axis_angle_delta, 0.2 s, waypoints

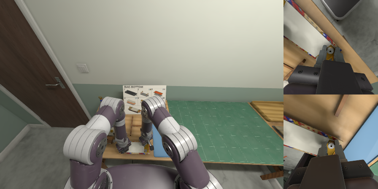R 353 -16 44, 1 0 -100, 59 -81 1, 25. L 301 139 44, 0 0 -100, -59 81 0, 25. Base. Camera 25 4 889, 72 2 -69, 3 -100 0

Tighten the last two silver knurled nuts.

right position: 0.0 0.0 -0.1; rotation: 0.00 0.00 1.00 28.1; gripper: 3.3
left position: 0.0 0.0 -0.1; rotation: 0.00 0.00 1.00 27.8; gripper: 3.3
base: 0.0 0.0 0.0
